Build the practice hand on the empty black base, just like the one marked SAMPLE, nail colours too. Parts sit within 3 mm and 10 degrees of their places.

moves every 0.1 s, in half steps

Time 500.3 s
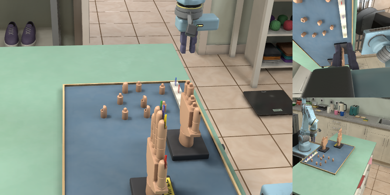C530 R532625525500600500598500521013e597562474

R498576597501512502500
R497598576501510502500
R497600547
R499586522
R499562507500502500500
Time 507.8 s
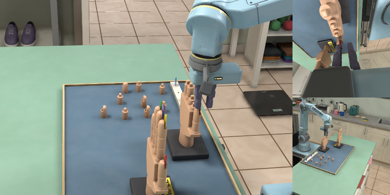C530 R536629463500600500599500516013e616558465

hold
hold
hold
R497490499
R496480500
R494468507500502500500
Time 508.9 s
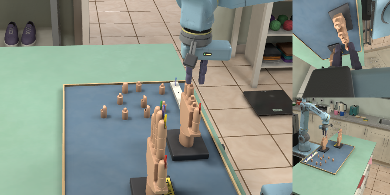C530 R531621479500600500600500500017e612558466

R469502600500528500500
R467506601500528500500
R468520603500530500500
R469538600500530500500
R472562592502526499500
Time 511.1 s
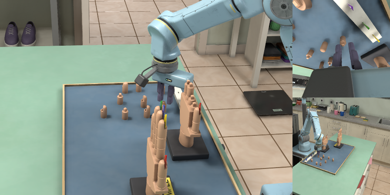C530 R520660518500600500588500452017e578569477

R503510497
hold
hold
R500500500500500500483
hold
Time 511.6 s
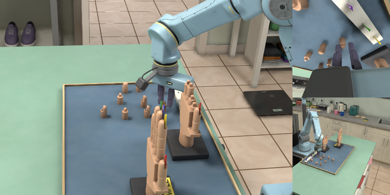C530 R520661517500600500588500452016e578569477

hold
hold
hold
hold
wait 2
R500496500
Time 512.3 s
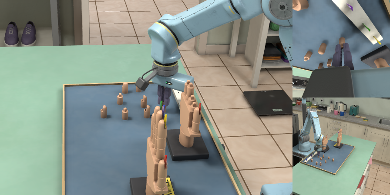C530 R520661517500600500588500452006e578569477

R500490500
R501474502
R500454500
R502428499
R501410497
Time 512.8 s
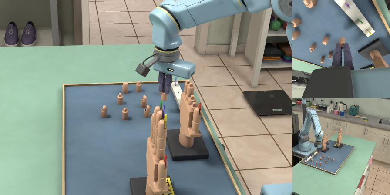C530 R520648517500600500588500452006e582567476

R503396492500496500500
R506392480500490500500
R514390454500480500500
R522398428500470500500
R528420408500462500500
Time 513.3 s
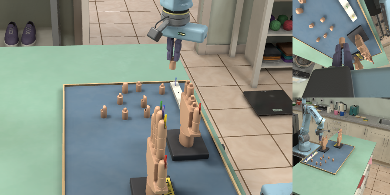C530 R524620506500600501595501468006e595562471

R532440397500454500500
R535464389499452498500
R533484395499454498500
R526502413499462498500
R520512438500472500500
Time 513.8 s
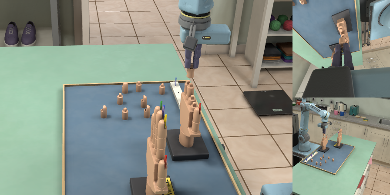C530 R532614480500600501600500508006e611558467

R512518459500482500500
R508516474498488501500
R503512488
R500508496500498500500
R499506498
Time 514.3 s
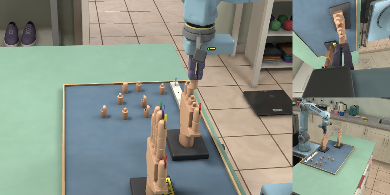C530 R533618474500600500599500516006e614558466

hold
hold
R500500500
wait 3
R500508500
R501516502
R501518502
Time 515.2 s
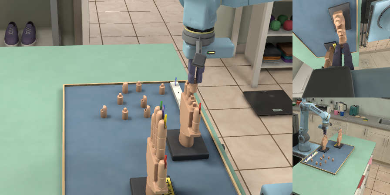C530 R533620474500600500599500515006e613558466

R500516500
R500514500
R500514500
R498514501
R498516501
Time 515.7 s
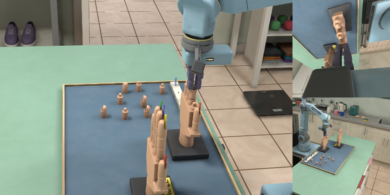C530 R533624475500600500599500515006e613558466

R500510500
hold
hold
hold
hold
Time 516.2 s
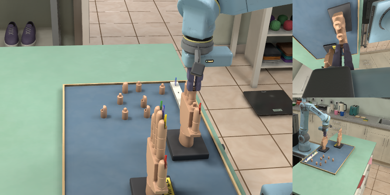C530 R533625475500600500599500515006e613558466

R500502500500498500510
R500502500500498500508
hold
hold
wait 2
R497494499
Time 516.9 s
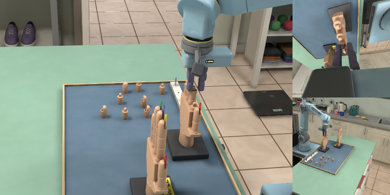C530 R533625475500600500599500516014e613558466

R496486500
R494472501
R492462506500496500500
R479470516500490500500
R464488527500484500503
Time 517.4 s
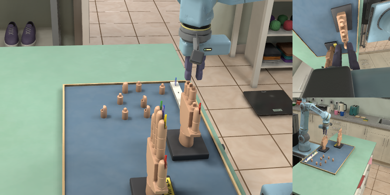C530 R530618476500600500598500519014e611559466

R449514539500478500500
R441534549500472500500
R431554556500468500500
R427570557500468500500
R427584557500468500500
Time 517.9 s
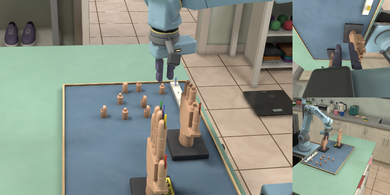C530 R514629489500600500590500544017e591563468

R427592557501468502500
R431588556501468502500
R437582551501470502500
R448566541500478500500
R464544527500484500500
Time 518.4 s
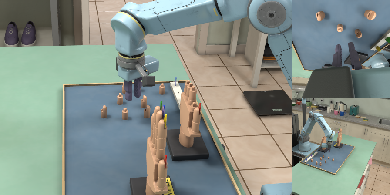C530 R497651503501600500575499567017e569574475

R479526516499490503500
R489514509
R495504504501498502500
R498502501
hold
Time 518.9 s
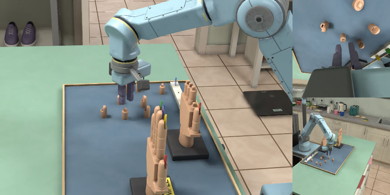C530 R494654506500600500571500570017e565577478

R500500500
hold
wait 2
R502510499500498500500
R504520498500496500500
R502526499
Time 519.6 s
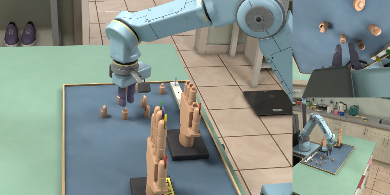C530 R494657506500600500570500571017e565577478

R500526500
R500520500
R503510501
R503504503
hold
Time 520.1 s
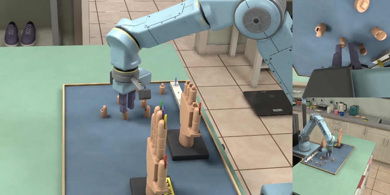C530 R494661506500600500570500572017e564578478

R500500500
R500500500500500500483
hold
R500500500
hold
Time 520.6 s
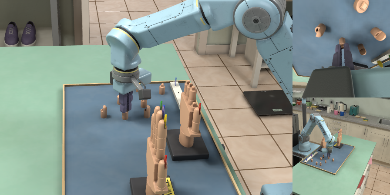C530 R494661506500600500570500572006e564578478

hold
hold
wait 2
R500496500
R500492500
R500476500
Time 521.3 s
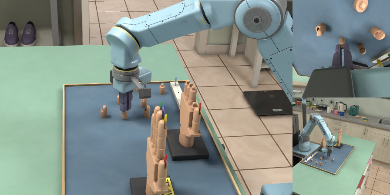C530 R494659506500600500570500572006e564578478

R500460500
R500436500
R500418500
R501402497
R505398496500502500500
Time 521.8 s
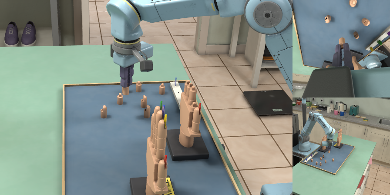C530 R494639506500600500570500571006e569574477

R516396486499506498500
R530398473499514498500
R548410456500522500500
R563426440500528500500
R576450430500534500500
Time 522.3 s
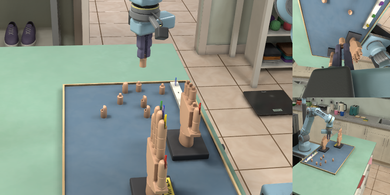C530 R506615495499600500582500557006e582567471

R579472427499536498500
R581486428499538498500
R579496428501536497500
R576502430501534497500
R568506436500532500500
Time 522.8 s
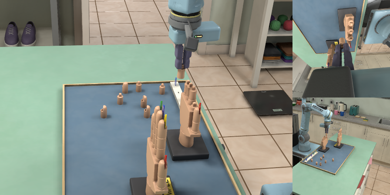C530 R527613476500600501596500527006e606559466

R549518453500524500500
R532528470500514500500
R517528484499508498500
R509520491
R503512497500502500500
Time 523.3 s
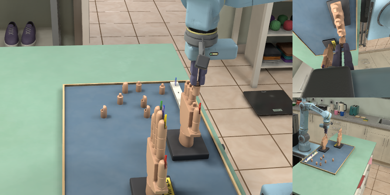C530 R534619469500600500599500516006e615558466

R502508499
R500504500
hold
hold
hold
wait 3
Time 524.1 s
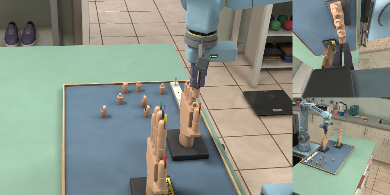C530 R534619469500600500599500516006e615558466

R500508500
R501516502
R501518502
R500514500
R500512500
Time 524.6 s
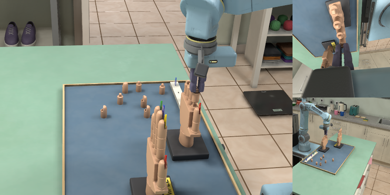C530 R534623469500600500599500516006e614558466

R500512500
R500514500
R498514501
R498508501
R500504500
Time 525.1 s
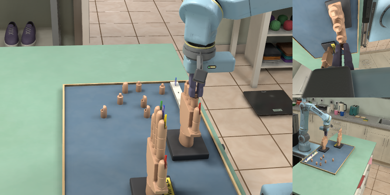C530 R534626469500600500599500516006e613558466

hold
hold
R500500500
R500500500500500500510
R500500500500500500508
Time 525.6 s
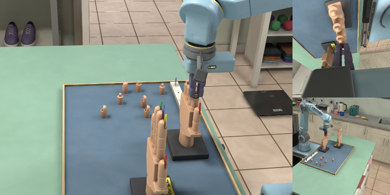C530 R534626469500600500599500516010e613558466

hold
hold
hold
hold
hold
hold
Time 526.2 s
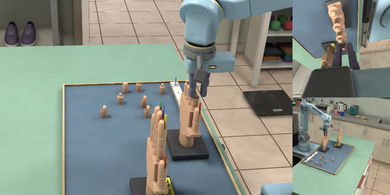C530 R534626469500600500599500516014e613558466

R497490499
R496480500500498500500
R493474508500492500500
R489474518500484500500
R477484541500466500500
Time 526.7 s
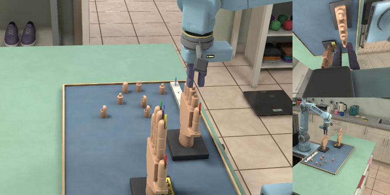C530 R531620472500600500597500525014e613558466

R467496561500448500511
R459502574500438500500
R457500579500432500500
R455500584500426500500
R454500583498426501500
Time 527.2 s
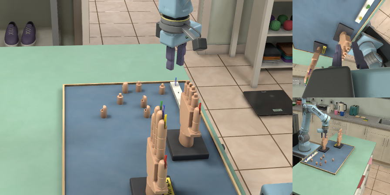C530 R520620493500600500565500576025e599561468

R454500583499428503500
R453502585501426502500
R454502583501426502500
R453502585501426502500
R452502588501424502500
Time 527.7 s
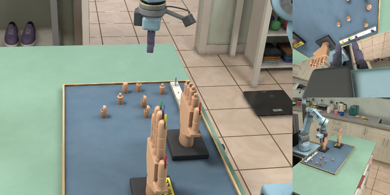C530 R508620516500600500501500600025e582567478

R451516590500422500500
R451532590500420500500
R456558582501428502500
R463580568501440502500
R473598547501458502500
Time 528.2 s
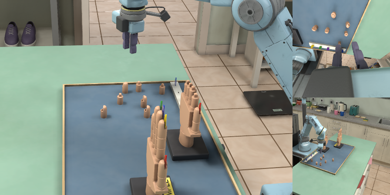C530 R497635538501600500441500581025e567580494

R485602525501478502500
R494586507501490502500
R497568499500496500500
R500542500
R500524500
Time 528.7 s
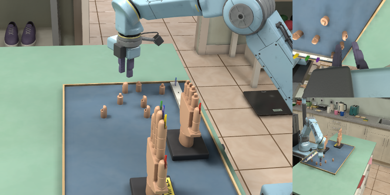C530 R495653540500600500435500576025e563584498

hold
R499504498
hold
hold
hold
R500510500500508500500
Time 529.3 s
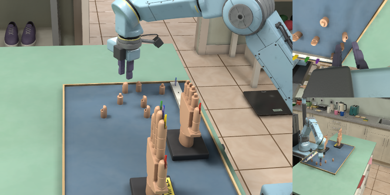C530 R495654540500600500436500577025e563584498

R499522503500514500500
R499534503500510500500
R500540500
R500536500
R498528501
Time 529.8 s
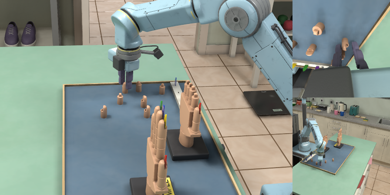C530 R495663540500600500441500580025e561586499

R499518503
R499510503
hold
hold
R500500500500500500475
hold
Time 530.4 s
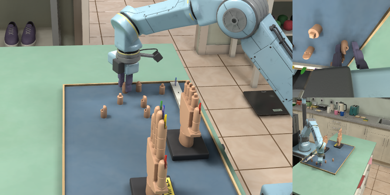C530 R495665540500600500441500580025e560587499

hold
hold
hold
hold
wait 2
R500498500
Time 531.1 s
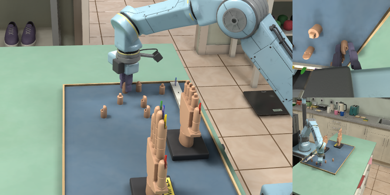C530 R495665540500600500441500580016e560587499

R500494500
R501486497500504500500
R505476491500508500500
R512460479500520500500
R521448469500534500500
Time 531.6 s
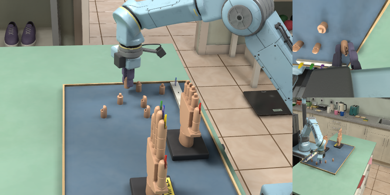C530 R497658537500600500450500587016e562584497

R529432454500548500500
R539422440499562498500
R545414429499574498500
R547412426499578498500
R548412423499580498500
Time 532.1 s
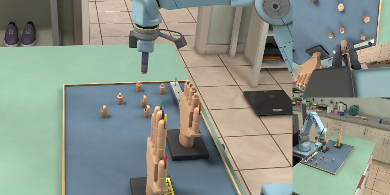C530 R508636520499600500511500599016e576571482

R548416423499580498500
R549428425501580497500
R549438425501582497500
R548456423499580498500
R547470426499578498500
